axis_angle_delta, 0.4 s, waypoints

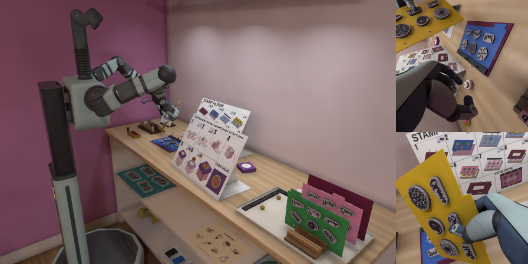R 507 -5 210, 17 78 -60, 79 -48 -39, 3, tips 13 29 104, 18 45 106, 4 44 105, -11 42 103. L 580 256 125, 31 2 -95, 3 100 3, 15, tips 14 -20 90, 14 -59 91, 5 -37 62, -9 -34 55. Base. Camera -220 -1453 690, 50 80 -34, 85 -53 0

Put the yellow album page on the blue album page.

right position: 1.1 2.4 -3.2; rotation: 0.75 0.13 -0.64 26.2; gripper: 0.0; thumb: 0.0 3.0 -1.5; index: -0.3 -2.3 -1.2; middle: 0.1 -0.6 -0.3; ring: 0.2 -0.7 -0.3
left position: 0.0 0.0 0.0; gripper: 1.6; thumb: 0.0 0.1 0.0; index: 0.0 0.0 0.0; middle: 0.0 0.0 0.0; ring: 0.0 0.0 0.0
base: 0.0 0.0 0.0
